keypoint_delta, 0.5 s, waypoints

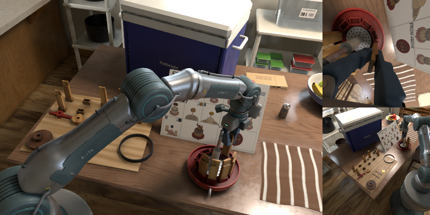R 285 801 704, -1 100 0, 76 0 65, 13. Base. Camera 1706, 2 67 74, 100 -2 0

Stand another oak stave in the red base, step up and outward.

R499527500511501508492501492 B500500500
